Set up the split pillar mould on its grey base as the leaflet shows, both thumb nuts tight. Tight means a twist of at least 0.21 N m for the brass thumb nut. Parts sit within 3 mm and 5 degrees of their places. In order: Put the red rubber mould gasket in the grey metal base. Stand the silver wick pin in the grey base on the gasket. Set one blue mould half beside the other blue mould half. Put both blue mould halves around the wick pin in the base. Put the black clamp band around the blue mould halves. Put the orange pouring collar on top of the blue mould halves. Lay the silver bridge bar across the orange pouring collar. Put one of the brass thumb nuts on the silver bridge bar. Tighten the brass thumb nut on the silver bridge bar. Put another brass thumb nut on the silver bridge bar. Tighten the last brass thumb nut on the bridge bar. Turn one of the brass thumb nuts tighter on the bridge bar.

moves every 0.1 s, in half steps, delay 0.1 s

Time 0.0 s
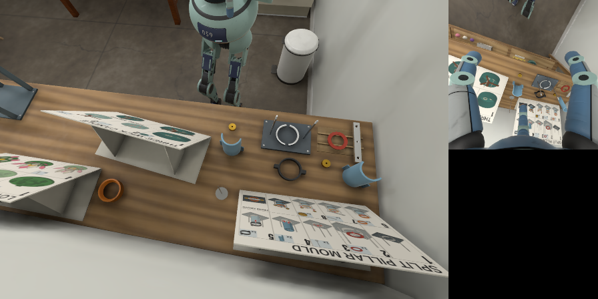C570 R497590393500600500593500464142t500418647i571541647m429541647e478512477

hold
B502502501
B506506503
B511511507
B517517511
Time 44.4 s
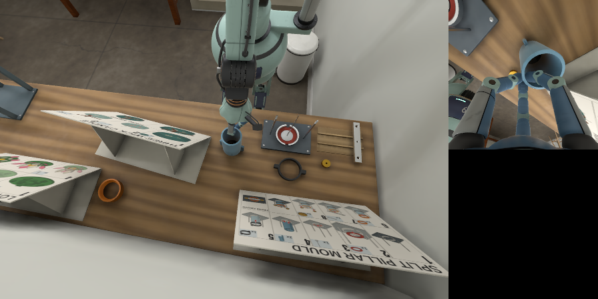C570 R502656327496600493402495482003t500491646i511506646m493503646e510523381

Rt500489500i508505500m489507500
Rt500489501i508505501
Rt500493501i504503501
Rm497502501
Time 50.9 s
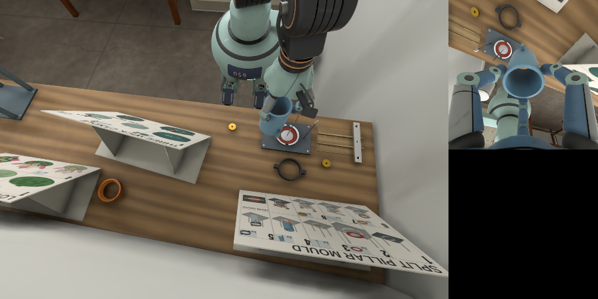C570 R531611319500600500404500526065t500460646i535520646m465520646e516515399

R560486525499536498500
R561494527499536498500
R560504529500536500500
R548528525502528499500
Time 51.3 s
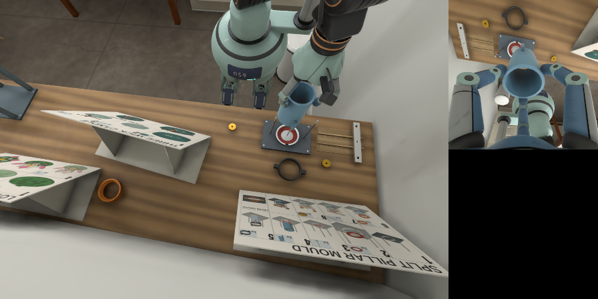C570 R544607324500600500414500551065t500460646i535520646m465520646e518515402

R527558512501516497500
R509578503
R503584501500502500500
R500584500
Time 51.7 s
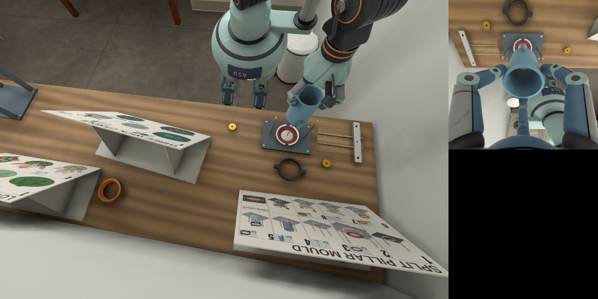C570 R551618328500600500422500563065t500460646i535520646m465520646e520516399

R500582500
R500572500
R500554500
R500532500
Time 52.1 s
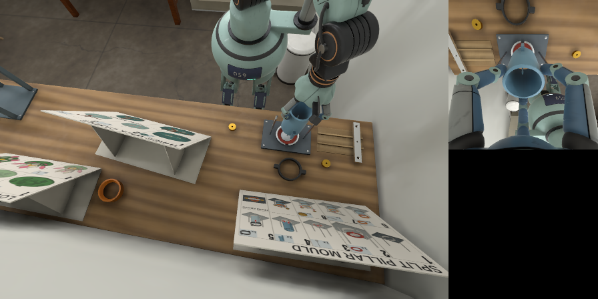C570 R551636328500600501423499563065t500460646i535520646m465520646e523519390

hold
R499502503
hold
hold
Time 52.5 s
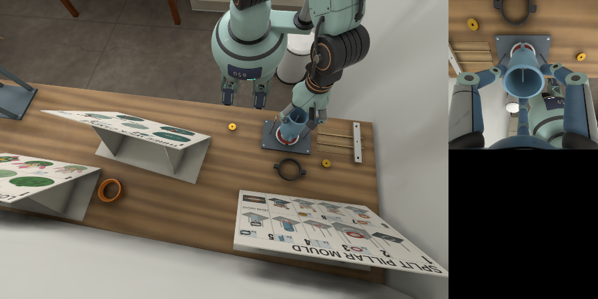C570 R551640328500600500423500563065t500460646i535520646m465520646e524520387

hold
R502510499499504498500
R502524499499508498500
R502536499500508500500
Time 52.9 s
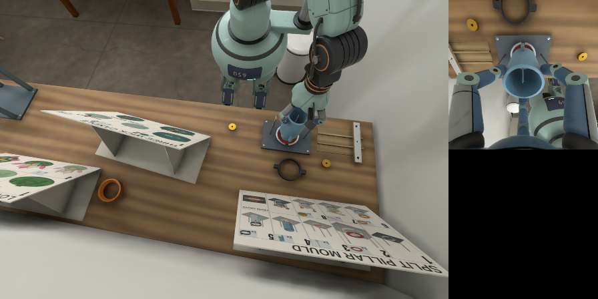C570 R551642328500600500424500565065t500460646i535520646m465520646e524520387

R502538499498504501500
R500532500
R501522502
R501518502
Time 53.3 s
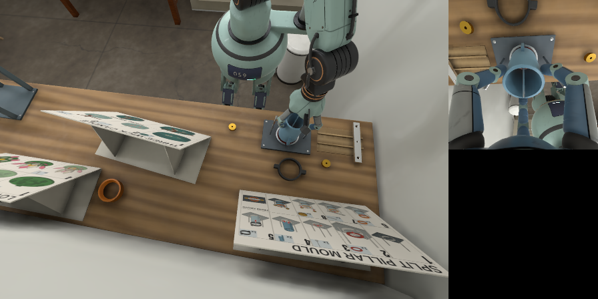C570 R551649328500600499426500567065t500460646i535520646m465520646e526522383

R500514500
R499512498
R500512500
R500508500
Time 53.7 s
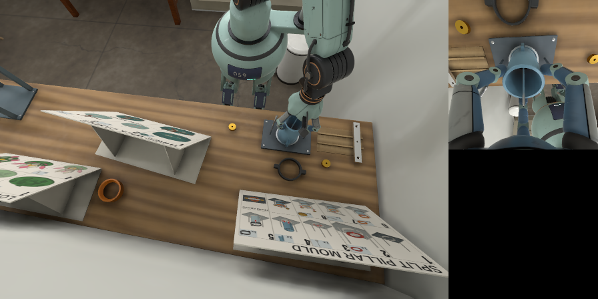C570 R551653328500600499426501567065t500460646i535520646m465520646e527524380

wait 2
R500502500t500505499i494497499m506497499
Rt500501500i499500500m500500501
Rt500498500i502501500m498501500
Rt500496500i503502500m497502500
Rt500489500i509505500m492505500
Rm492505500
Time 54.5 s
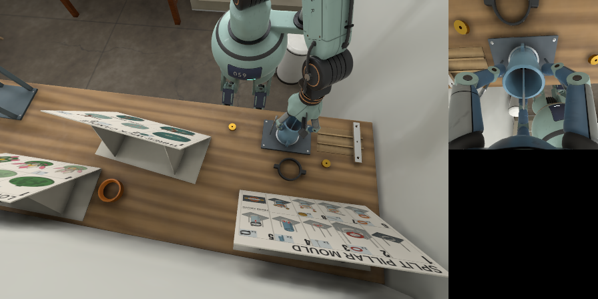C570 R551654328500600499426501567071t500457646i538522646m463521646e527524380

Ri505503500m494503500
Rt500498500
hold
hold
R500482500t500489500i510506500m490506500
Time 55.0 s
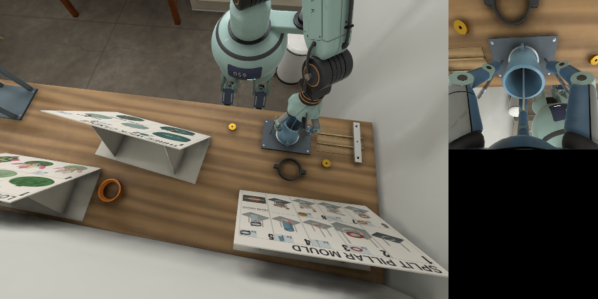C570 R551654328500600499426501567086t500449647i544525646m456525646e527524380

R500460500
R500432500502500499500i508505500
R497414497502496499500t500497500
R487418479502478499500
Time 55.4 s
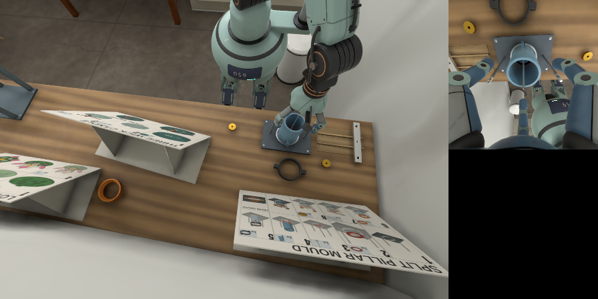C570 R551643328500600500425501567107t500438647i553531647m447531647e525521385

R478440457501456502500
R473478431501432502500
R476514418503416501500
R483540415500410500500
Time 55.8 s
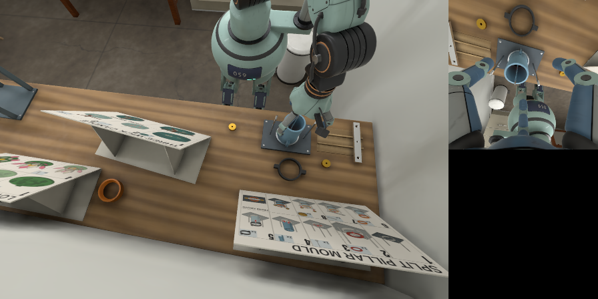C570 R547633317500600500406500533108t500438647i553531647m446531647e523520387

R493558420500408500500
R504570434500408500500
R513580448498410501500
R513586462497416499500
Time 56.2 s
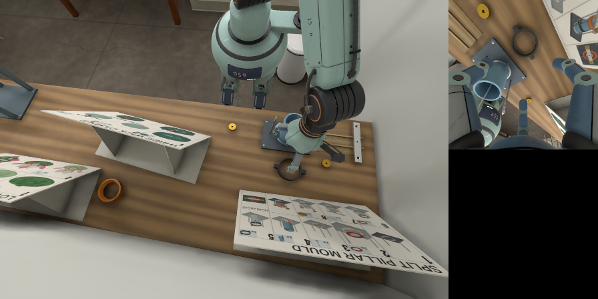C570 R546646301500600501406500466108t500438647i553531647m446531647e526530370

R514586477497426499500
R509570489497454499500
R503548497498480501500
R500524500
